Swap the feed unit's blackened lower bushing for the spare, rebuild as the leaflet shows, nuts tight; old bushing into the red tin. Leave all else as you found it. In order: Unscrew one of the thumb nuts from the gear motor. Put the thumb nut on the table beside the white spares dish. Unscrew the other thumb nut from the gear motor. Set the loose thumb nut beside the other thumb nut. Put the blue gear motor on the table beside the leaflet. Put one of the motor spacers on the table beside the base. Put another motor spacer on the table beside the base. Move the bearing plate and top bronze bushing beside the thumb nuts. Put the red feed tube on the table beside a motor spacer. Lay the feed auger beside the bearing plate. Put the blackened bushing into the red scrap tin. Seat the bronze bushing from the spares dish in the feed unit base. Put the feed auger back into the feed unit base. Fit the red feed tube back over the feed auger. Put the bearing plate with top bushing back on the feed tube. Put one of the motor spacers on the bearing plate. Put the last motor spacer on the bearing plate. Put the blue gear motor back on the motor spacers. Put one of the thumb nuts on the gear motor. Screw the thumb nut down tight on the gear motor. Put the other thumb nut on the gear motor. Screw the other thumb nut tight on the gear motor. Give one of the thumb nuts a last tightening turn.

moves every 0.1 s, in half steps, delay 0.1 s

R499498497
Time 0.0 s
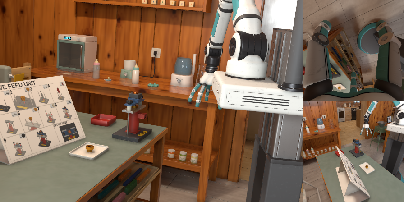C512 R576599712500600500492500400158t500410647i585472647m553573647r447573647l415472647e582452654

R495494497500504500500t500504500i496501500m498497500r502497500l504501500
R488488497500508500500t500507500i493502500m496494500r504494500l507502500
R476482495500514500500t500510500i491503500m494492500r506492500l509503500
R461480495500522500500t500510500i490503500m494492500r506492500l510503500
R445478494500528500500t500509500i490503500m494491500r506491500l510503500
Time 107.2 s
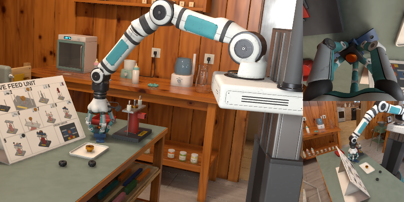C512 R449632674501600502402502482044t500464647i527492645m509525644r490525644l469490647e513497639

Rt500500499m502500500r499500500l499500500
Rt500498500i502499500m503502500r498502500l498499500
Rt500495500i507497501m508505501r492506501l494498500
Rt500495500i510496501m512508502r489508501
Rt500497500i508497501m511505502r490505502
Rt500501500m506503501l498499500
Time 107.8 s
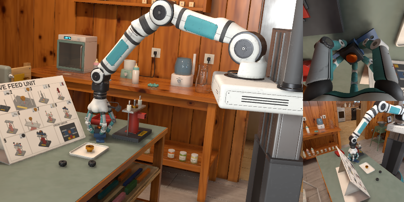C512 R449632674501600502402502482061t500459646i536488646m520531646r480532646l464489647e513497639

Rm503500501
Rt500502500
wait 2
R502490501
R502478501t500501500i499500501m499498500r500498500l502500500
R501462498t500505500i496501501m497495500r502496500l505501500
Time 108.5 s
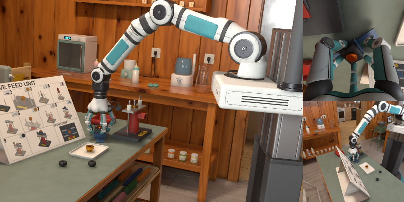C512 R449630674501600502402502482062t500461646i537488646m523531647r478532646l463488647e513496639

R503450499500502500500t500508500i493502500m495493500r504493500l508503500
R505436498498508499500t500510500i490503500m493491500r506491500l510504500
R511420501497516501500t500511500i489504500m493491500r507490500l511504500
R522408500499520502500t500505500i495502500m496495500r503496500l505502500
R534400498500522500500t500505500i495502500m497496500r503496500l505501500
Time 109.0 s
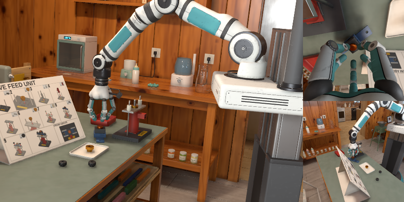C512 R452612674500600502400501492036t500474646i526492647m515521647r484521647l475492647e519481637

R546400497500524500500t500503499i494502498m496495498r503496498l506502498
R555406497498526499500t500512495i483506492m489485491r511486492l517505492
R565414498498524499500t500501500i498500499m499499499r501499499l501500499
R573424499498524499500t500506498i491503496m495493496r505493496l509503496
R576444499498522499500t500495503i507497504m506508504r495506504l492497504
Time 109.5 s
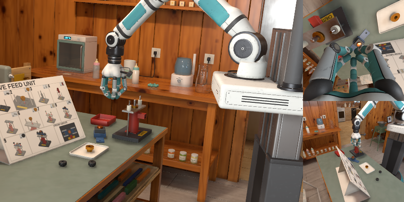C512 R467588674500600501401500515020t500480645i517495644m509513643r490514643l484495643e534460633

R572468499498518499500
R559498497500514500500
R547522498500514500500
R531536499498512499500m501501501
R521542499498510499500
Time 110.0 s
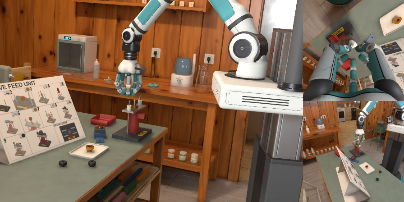C512 R481589673500600500404500529030t500477647i522493646m514519646r486518646l478493646e541455632

R512534499500508500500
R507524499500506500500
R504514500500504500500
R502508501
R500504500
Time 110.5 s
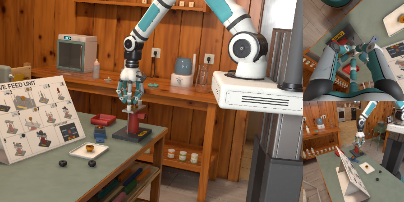C512 R482595673500600500406500534031t500477647i522493646m514519647r486519646l478493646e539457634

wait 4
R503498499
hold
hold
R502508501500502500500
R502516501
R502520501
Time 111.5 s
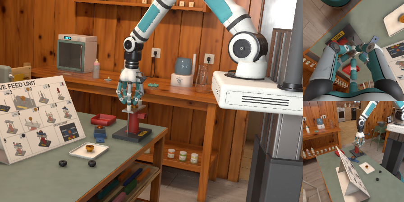C512 R482597673500600500406500534031t500477647i522493646m514519647r486519646l478493646e538459635

R502516501
R503512499
R503508499
hold
hold
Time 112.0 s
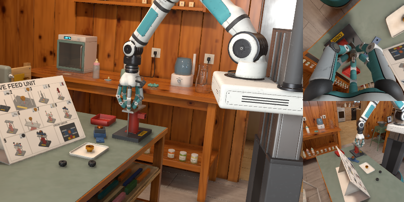C512 R482601673500600500406501534031t500477647i522493646m514519647r486519646l478493646e536460636

Rt500502500i499501500m499498500r501499500l501501500
Rt500505500i496502500m497496500r503497500l504502500
Rt500505500m497496500
Rt500505500i495502500m497496500r503496500l505501500
Rt500505500i495501500m497496500r503496500l505501500
Rt500505500i495501500m497496500r503496500l505501500
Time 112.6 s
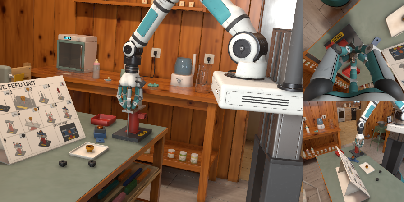C512 R482601673500600500406500534019t500483647i517495647m511514647r490515647l483494647e536460636

Rt500505500i495501500m496495500r503496500l505502500
Rt500500499i495502500m499499499r500500499l505502500
Rt500505497i494502497m495494496r504495497l506502497
Rt500512493i486505491m490487490r509487491l514505491
Rt500517490i479507485m486480485r513481486l521507485
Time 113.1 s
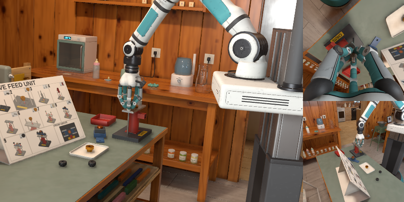C512 R482601673500600500406500534016t500485647i514495647m509513647r491513647l486495647e536460636

Rt500517490i479507484m486480484r513481485l522507484
Ri480507486l521507485
Rm487480485
Rm488480485r512481486
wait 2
R503490499
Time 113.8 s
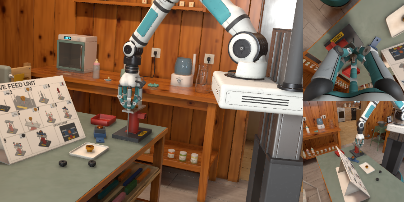C512 R482601673500600500406500534014t500486646i513495646m508513647r492513646l486495646e536460636

R503478499
R500464500
R503456499
R503446499
R501444498
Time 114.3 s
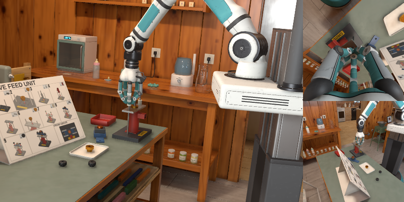C512 R482593673500600500406500534014t500486646i513495646m508513647r492513646l486495646e540455633

R501452489
R501466479
R501482461r511481486
R500502445
R501530438
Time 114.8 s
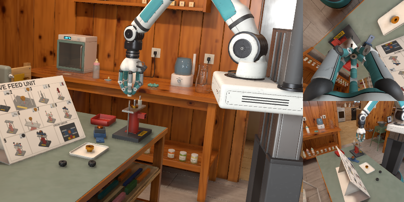C512 R482585665500600500406500534014t500486646i513495646m508513647r491513646l486495646e544450627

R502558441
R502580450
R501592461
R500598471
R501600479t500516491i481508486m489480485r510480486
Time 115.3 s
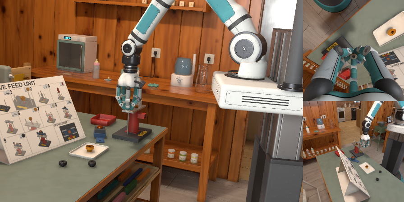C512 R482604654501600500406501534014t500486646i513495646m508513647r491513646l486495646e532459628

R502594486
R502586490
R503570495
R503552499
R503534499
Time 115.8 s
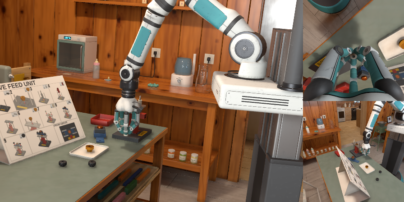C512 R481627651501600500406501534014t500486647i513495646m508512646r491513646l486495646e521473632

R503524499
R502516501m490480486l521508484
R502512501
hold
hold
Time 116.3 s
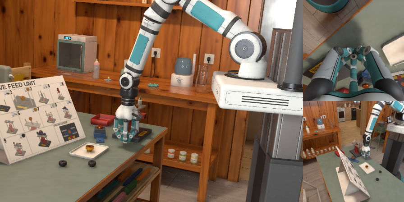C512 R482633651500600500406500534014t500486647i513495646m509512646r491513646l486495646e519477633

hold
hold
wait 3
R502508501
R502516501
R502516501
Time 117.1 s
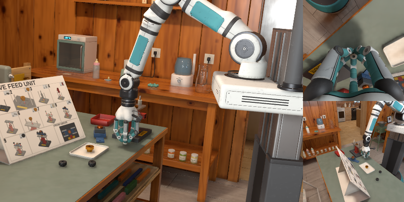C512 R482635651500600500406501534014t500486647i513495646m509512646r491513646l486495646e519478633

R502508501t500512493i485506490m492484490r508485490l516506489
Rt500504498i495502497m497494497r503495497l506502497
R503500499t500499500i501500500m500501500r500501500l499500500
hold
Rt500499500m500500499r499500500
Ri501500499m501500499r499500499l500500499
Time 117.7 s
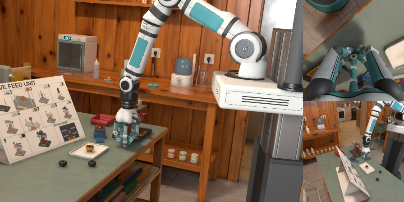C512 R482636651500600500406500534018t500484647i515495646m509514647r490514646l484495646e518479634

Rt500497499i503499499m502502499r498502499l498499499
Rt500494500i506498500m504504500r496505500l494498500
Rm504504500l494498500
Ri504499501m502503501r498503501l496499501
Rt500499500r500500501
hold
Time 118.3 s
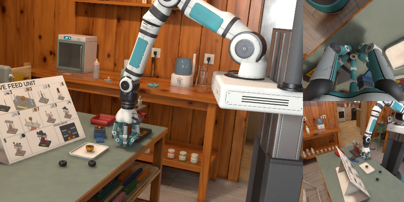C512 R482636651500600500406500534029t500478647i521493646m513518647r487518647l479493647e518480634

Rm500499500
Rm500499500
hold
R502496501
R502490501
R502480501t500499500i502500500m501501500r499501500l499500500
R500464500
R500450500
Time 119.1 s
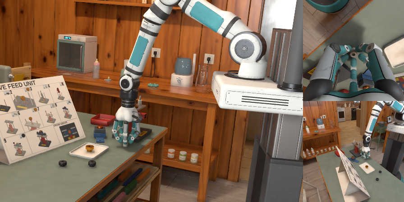C512 R482632651500600500406500534030t500477647i522493646m514518647r487519647l478493647e520476633

R504432502
R504416506
R505404513
R507398523
R509398533
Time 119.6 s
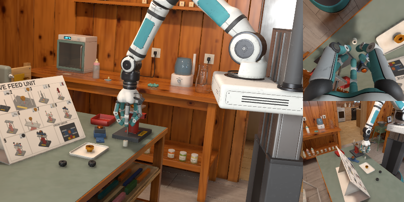C512 R483606655500600500406500534031t500477647i522493646m514519647r486519647l478493647e532460629

R512402541500500500500
R513410553
R515416562
R518428575
R520438585
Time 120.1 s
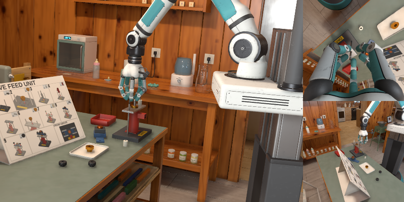C512 R486586669499600500406500534031t500477647i522493646m514519647r486519647l478493647e545450629

R522456593
R522472597
R524496598
R522516594
R519538577
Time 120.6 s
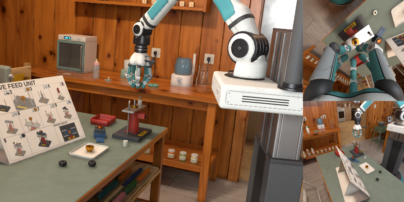C512 R491581695500600499406500534031t500477647i522493646m514519647r486519647l478493647e548454640

R515550558
R511550536
R507542519
R504532506
R502522501
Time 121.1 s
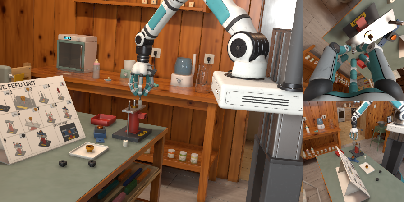C512 R494594704500600500406500534031t500477647i522493646m514519647r486519647l478493647e544462648

R503514499
R503508499
R501504498
hold
hold
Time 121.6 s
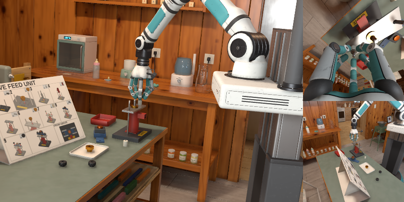C512 R494596704500600500406500534031t500477647i522493646m514519647r486519647l478493647e544464649

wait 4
R504506497
R504516497
R501518498
R500514500
R501510498
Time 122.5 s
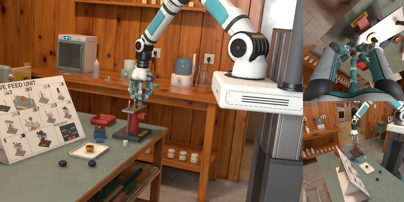C512 R493600704500600500406500534031t500477647i522493646m514519647r486519647l478493647e542465650

R504508497
R504504497
hold
hold
Rt500504500i497501500m497497500r503496500l503501500
Rt500506500i496501500m496496500r503495500l505501500
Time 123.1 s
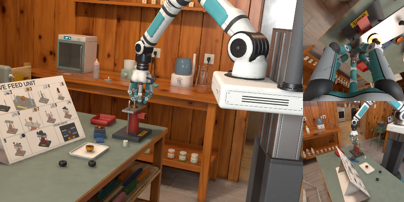C512 R494601704500600500406500534031t500477647i522493646m514519647r486519647l478493647e542466651

Ri496501500m496496500r504495500
Rt500506500i495501500m497495500r504495499l505502500
Rt500506500i495501500m497495500r504495499l505502500
Rt500506500i495501500m497495500r502497500l505502500
Rt500500499i495502500m499499499r500499499l505502500
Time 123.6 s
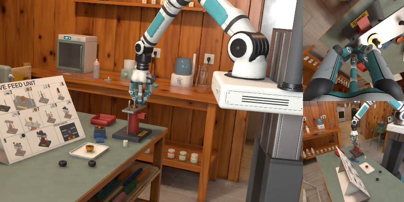C512 R494601704500600500406500534017t500484648i516495647m510514648r490514648l484495647e542466651

Ri495502500l501500500
Rt500508496i495502497m495492495r505493496l506502496
Rt500514494i488504492m490485491r510486492l514504491
Rt500519490i480506485m485479485r515480485l522507485
Rt500519489i479507485m485478484r515479484l523507485
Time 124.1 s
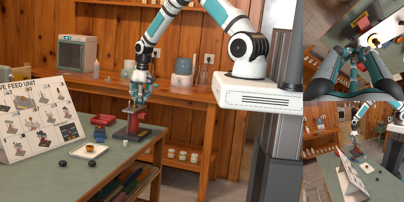C512 R494601704500600500406500534015t500486647i514495646m509513647r491513647l486495647e542466651

Rr514479484
hold
hold
R501490498
R501478498
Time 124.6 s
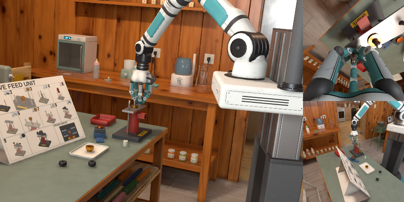C512 R494601704500600500406500534014t500486647i513495646m508513647r492513647l487495646e542466651

R501466498
R503456499
R503446499
R503444499
R508456502m487478484r513479484l522508485
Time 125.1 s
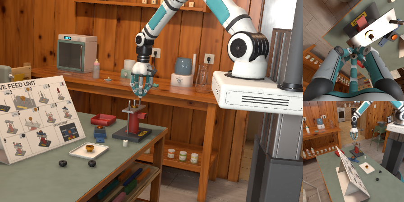C512 R494589704500600500406500534014t500486647i513495646m508513647r492513647l487495646e546460647

R516474508
R531500519
R544520528
R555544533
R556562536
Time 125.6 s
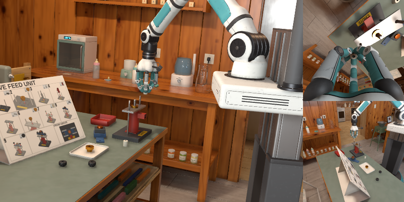C512 R504593711500600500406500534014t500486647i513495646m508513647r492513647l487496646e549460650

R552578531
R544586528r512478484
R536592522
R528592516
R520588509
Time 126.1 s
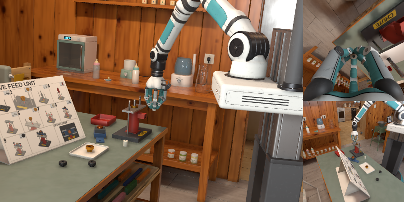C512 R513615717500600499406500534014t500486647i513495646m508513647r492513647l486496646e548474663

R514578507
R509562504
R504546500
R504532497
R504520497
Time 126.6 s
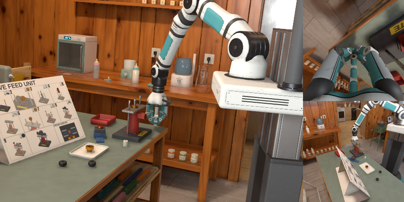C512 R515632719500600500406500534014t500486647i513495646m508512647r492513647l486496646e546485669

R501514498
R500508500
R501504498
hold
hold
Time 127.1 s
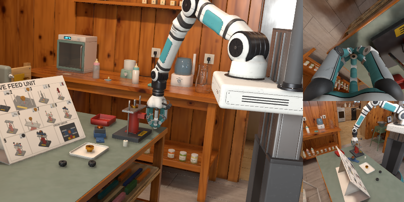C512 R515634719500600500406500534014t500486647i513495646m508512647r492513647l486496646e546487669

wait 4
R501502498500498500500
R501508498
R501508498i480508486m488478485r511478485
R501506498502500501500t500514492i484507490m491483489r509483489l517507489
Rt500505498i494502497m497494497r503494497l506502497
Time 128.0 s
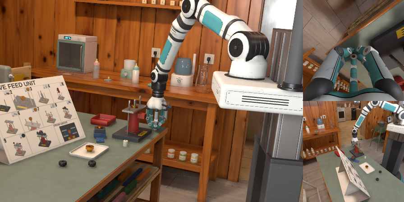C512 R515636719500600500406500534014t500486647i513495646m508513647r491512647l486496646e545489670

Rt500499500i500499500m500501500r500501500l499500500
Ri501500500
Rt500499499i501500499m500500499r500500499
Rm501500499r500500499l500500499
Rt500497499i502499499m502502499r498502499l498499499
Rt500493500i507498500m504505500r496505500l493498500
Rt500493500m504505500r495505500l492497500
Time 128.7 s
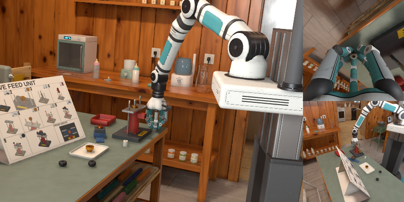C512 R515636719500600500406500534020t500482647i516494646m510515647r490515647l484495646e545489670

Rt500496500i505499501m503502500r497502500l496499500
Rt500500499i501500501m501500500r499500500l499500500
Rt500501500
hold
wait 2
R501482498
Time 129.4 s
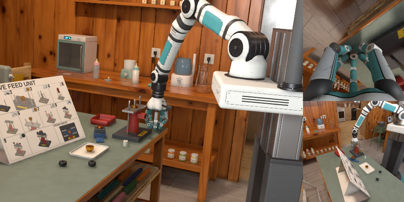C512 R515636719500600500406500534029t500478647i521493647m513518647r487518647l479493646e545489670

R501466498
R504444497
R504426497
R501410498
R501404498
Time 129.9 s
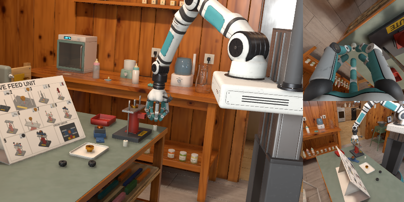C512 R515617719500600501406499534029t500478647i521493647m513518647r487518647l479493646e548477665

R501414498
R503430499
R501450498
R501466498
R501482498
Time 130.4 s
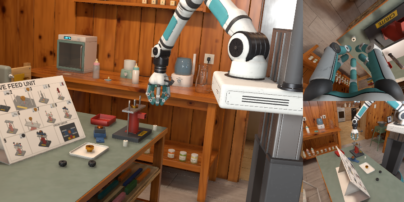C512 R515604719500600501406499534029t500478647i521493647m513518647r487518647l479493646e552467659

hold
hold
hold
Rt500497501i505498502m502503501r498503501l496498502
Rt500481505i525492506m511516505r489516505l480493506
Rt500458506i560480501m525535506r475535506l443481503
